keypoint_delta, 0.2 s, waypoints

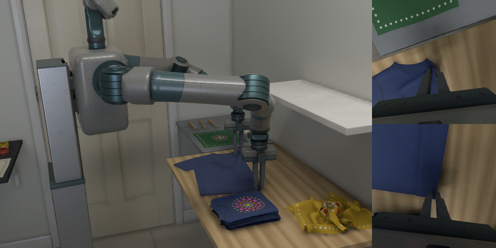R 262 743 1464, 0 100 1, 100 0 9, 13. L 227 743 1850, 0 100 0, 100 0 9, 16. Base. Camera 764, -1 30 95, 100 5 0

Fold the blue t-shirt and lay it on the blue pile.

R505501500482500498520500502 L505501501517501501485500499 B500500500
